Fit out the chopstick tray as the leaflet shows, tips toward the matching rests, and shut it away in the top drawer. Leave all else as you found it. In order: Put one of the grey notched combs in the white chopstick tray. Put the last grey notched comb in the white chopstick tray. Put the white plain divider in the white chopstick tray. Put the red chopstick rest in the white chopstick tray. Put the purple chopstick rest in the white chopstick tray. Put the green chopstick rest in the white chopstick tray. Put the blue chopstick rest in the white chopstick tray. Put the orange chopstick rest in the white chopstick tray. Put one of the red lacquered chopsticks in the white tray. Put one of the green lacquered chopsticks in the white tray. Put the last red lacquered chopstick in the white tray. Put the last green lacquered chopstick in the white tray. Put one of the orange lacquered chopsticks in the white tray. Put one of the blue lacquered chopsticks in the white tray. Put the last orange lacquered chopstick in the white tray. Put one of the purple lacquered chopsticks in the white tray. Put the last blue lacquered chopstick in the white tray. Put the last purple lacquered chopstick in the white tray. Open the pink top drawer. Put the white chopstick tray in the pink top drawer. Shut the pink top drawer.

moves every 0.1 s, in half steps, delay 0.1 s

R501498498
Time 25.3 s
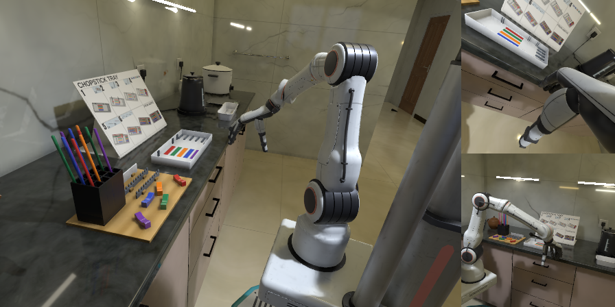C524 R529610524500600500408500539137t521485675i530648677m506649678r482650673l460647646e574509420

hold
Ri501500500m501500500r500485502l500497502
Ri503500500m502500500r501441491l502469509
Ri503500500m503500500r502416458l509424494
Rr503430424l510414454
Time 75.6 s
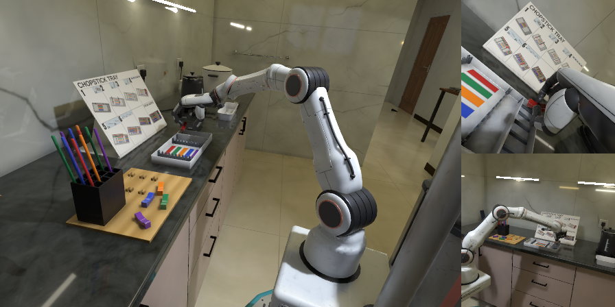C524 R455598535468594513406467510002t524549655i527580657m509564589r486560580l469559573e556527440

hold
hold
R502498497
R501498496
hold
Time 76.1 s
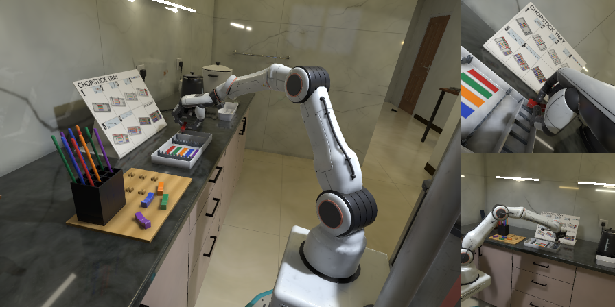C524 R455598535468594514406467510002t524549655i527580657m509564589r486560580l469559573e556526440

hold
hold
R501514498504494501500
R501528498507490500500
R501530498506492499500
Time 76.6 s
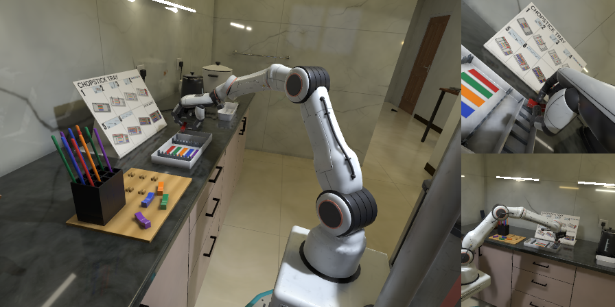C524 R454599535468594514406466508002t524549655i527580657m509564589r486560580l469559573e556526440

R501522498
R501518496
R501516496
R501508496
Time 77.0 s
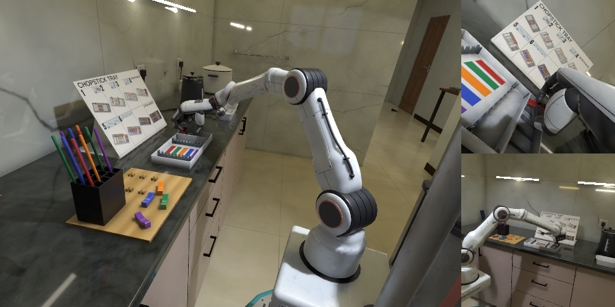C524 R454605535468593516406467504002t525549655i527580657m509564589r486560580l469559573e555528442

hold
hold
Rt501504498i500496498
Rt500499500i500499500
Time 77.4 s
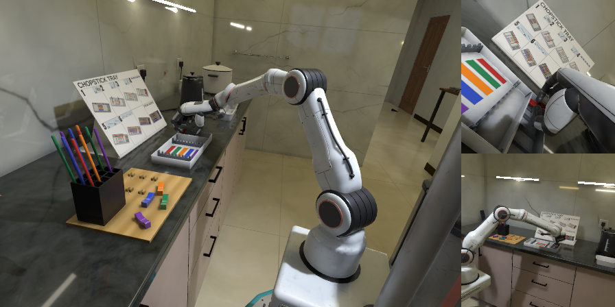C524 R454606535468593516406467504002t525549655i527580657m509564589r486560580l469559573e555528442

Ri500501500
Rt500498500i500502500
Rt500497500i500503500
Rt500497500i500504500
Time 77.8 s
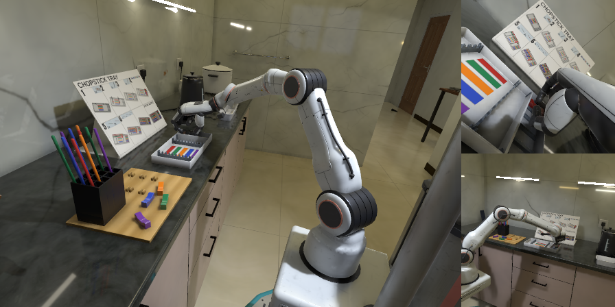C524 R454607534468593515406467504003t525548655i526581657m509564589r486560580l469559573e555528442

R501498498t500497500i500505500
Rt500499500i500505500
Ri499505501
hold
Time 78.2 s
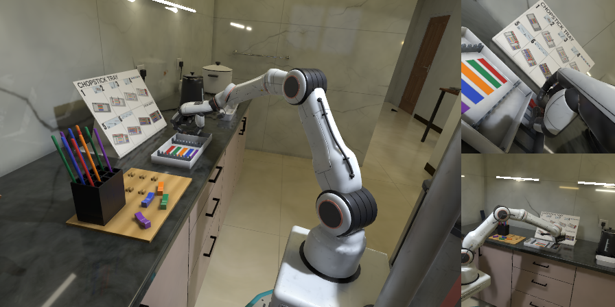C524 R454607534468593515406467504009t525545655i526585656m509564589r486560580l469559573e555528442

R501482496
R501454491
R502438468491502499500t500498500i500503500m500498507r500500504l501497504
R502444432474508495500i500501500m500499508r500498505l501496505
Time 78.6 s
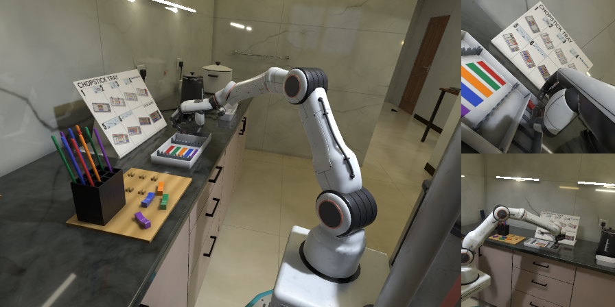C524 R454603534468593516406467504010t525545655i526589657m509564589r486560580l469559573e556527440

R500456405459514490500t500499500i499501500m499501510r500497510l500499506
R500464395451518487500m499500509r500499506l500499504
R500472397450520484500m500499507r500500505
R500476402451522480500m500499505r500500503l501500502
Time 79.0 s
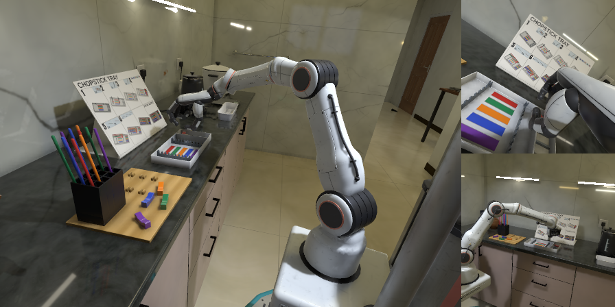C524 R454593515473596493405475521012t525543655i525590657m509563600r486558589l469556579e558520431

R501482407453524477500r500500503l501500502
R501488415454528475500r500500503l501500502
R500492416455530473500m500500501r500499502l500500503
R501494417459532471500
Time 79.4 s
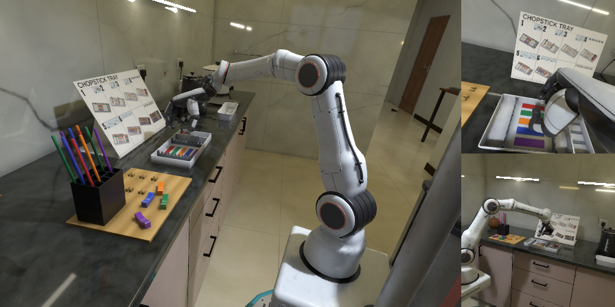C524 R455589493484592463410501544012t525543655i525591657m509562605r486558592l470556582e559517424

R500498419463534469500l500500502
R501498422469534468500
R501500422471536467500
R502500420474538466500
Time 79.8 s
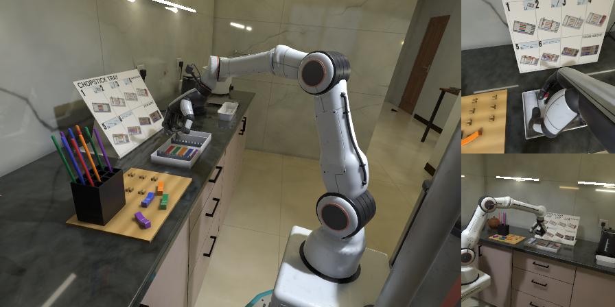C524 R455588474490581442428534560012t525543655i525591657m509561605r486557594l469556584e559515418

R504502421480540465500
R503500418484542463500
R503498416488544463500
R504498414493544467500
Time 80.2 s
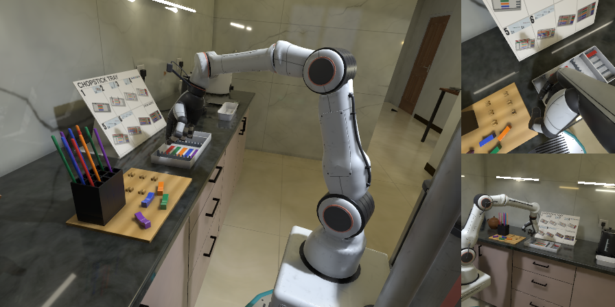C524 R456588456489573432461560571012t525543655i525591657m509561605r486557594l470556584e559512411

R504498410497544467500
R505498405503546466500
R504500402511546469500
R504502395516546472500
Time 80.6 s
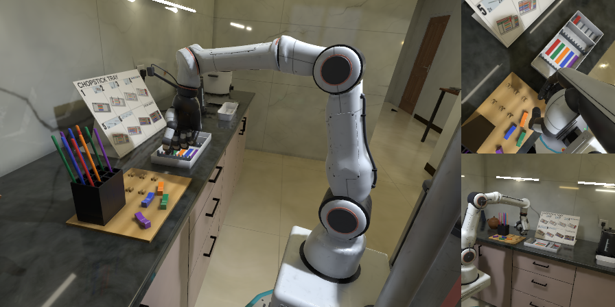C524 R456588437483575436503565576012t525543655i525591657m509561605r486557594l470556584e562510403

R504504388520544477500
R504508381526544479500
R503512378531542485500
R504520373536538492500
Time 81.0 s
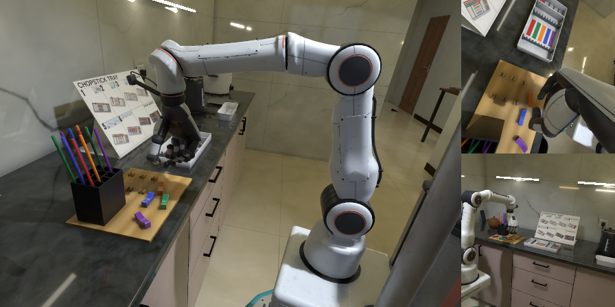C524 R457589414477587457542549577012t525544655i525591657m509561605r486557594l470556584e564509395

R504528369538532496500
R504534366539526502500
R504534381534520506500
R505530408526512505500
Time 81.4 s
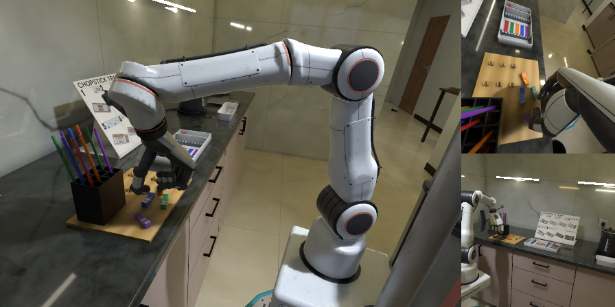C524 R457595389471595491562525574012t525544655i525591657m509561605r486557594l470556584e559511387

R503522440515506503500
R501512472505502503500
R501502496499500502500
hold
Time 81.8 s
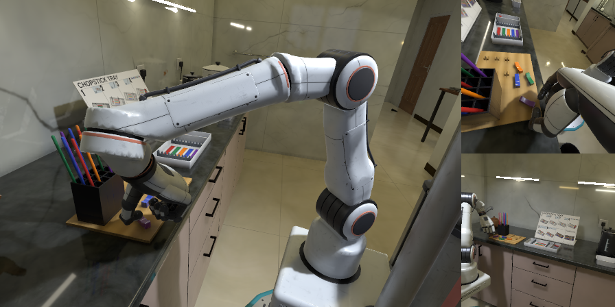C524 R457600375468594508567517573012t525544655i525591657m509561605r486557594l470556584e553513380

hold
hold
hold
R502498504
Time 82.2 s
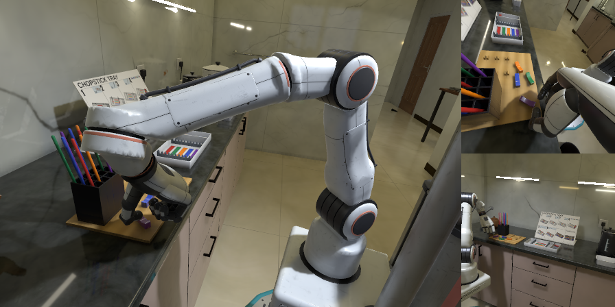C524 R457600375468595507567517573012t525544655i525591657m509561605r486557594l470556584e553513380

hold
hold
hold
R495510516500502500500
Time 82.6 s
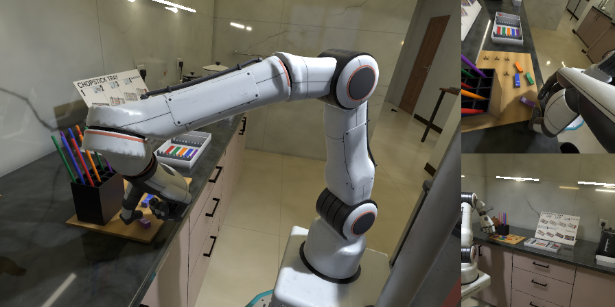C524 R457600376468595507567517573012t525544655i525591657m509561605r486557594l470556584e553513380

R486522529500504500500
R486528529500506500500
R491526521
R497524512
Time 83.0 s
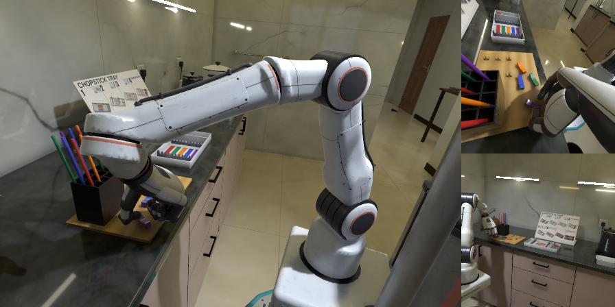C524 R455605381469595508569517570012t525544655i525591657m509561605r486557594l470556584e550514381

R501522506
R503512502
hold
hold
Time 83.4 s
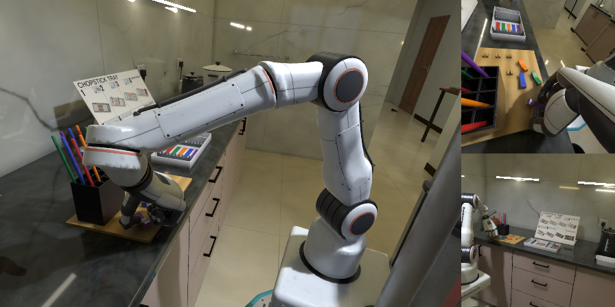C524 R454609382469595508569517570012t525544655i525591657m509561605r486557594l470556584e549514381

R502498501t500503500i501496500
Rt500505500i501494500
hold
Ri500494500
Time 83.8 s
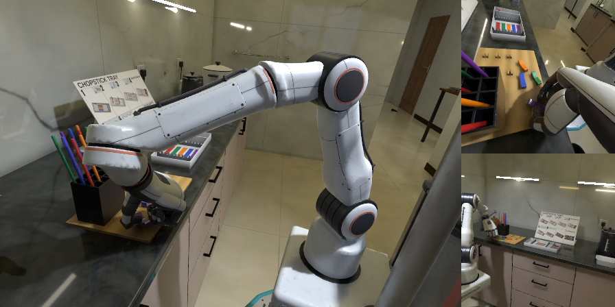C524 R454609382468595508569517570006t525547655i526586657m509562605r486557594l470556584e549514381

Rt499497500i500494500
Ri500494500
Rt500497500i501494499
Ri501494499
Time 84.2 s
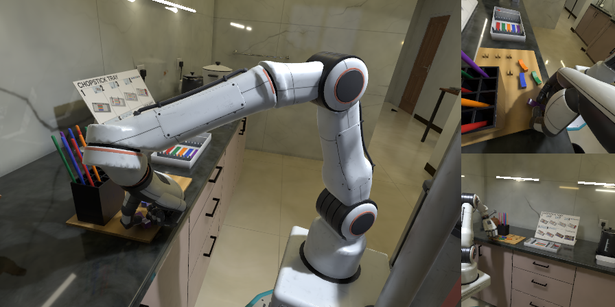C524 R454609382469595508569517570005t524545655i526580658m509561605r486557594l470556584e549514381

Rt500503500i500498499
Rt500506499i500497499m500500499r500500499l501500499
Rt500507498i500497498m500500496r500501496l501500497
Rm500500495r500500496l501500496
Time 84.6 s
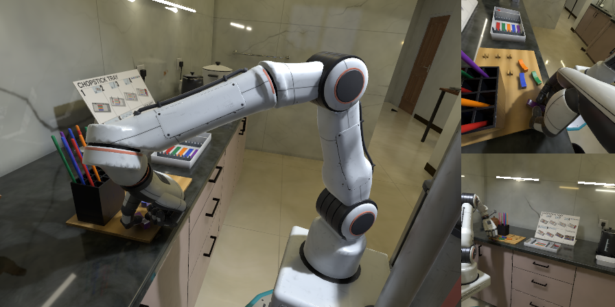C524 R454609382468595508569517570002t524546655i526578657m509562605r486557593l470556584e549514381

Ri501495497m500500495r500500496
Rt501506498m500500495r500500496l500501496
Rt501505498m500500496r500500496
R502496501i501496498m500500496r499501496l501501497
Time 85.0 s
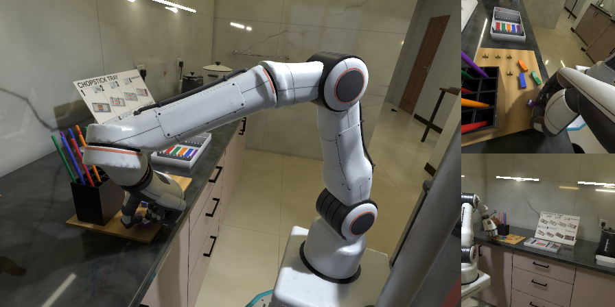C524 R454609382468595508569517570002t524547655i526578657m509562598r486557587l470556579e549514381

R502474504m500500496r499501497l500501497
R503452514m500501497
R508448543499490497500m500501498r500502498l500501498
R514460574499480494500m500501499
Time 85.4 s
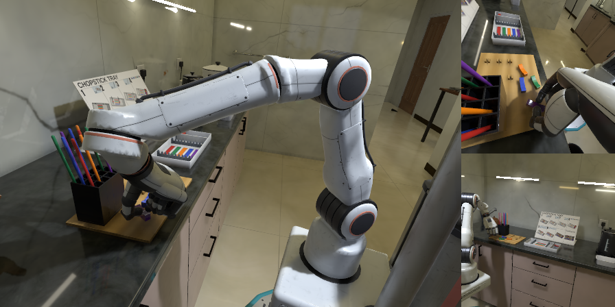C524 R455602384469595507568517571002t524547655i526578657m509562593r486558584l469558575e551514381

R517466595498472492500t501506498i501495497m500501498r500502498l500501499
R518468600498468492500i501494497m500501497r500501497l500501498
R520474604500466493500t501507497i501493496r499501497
R519478606501462491500t501508497r499501498
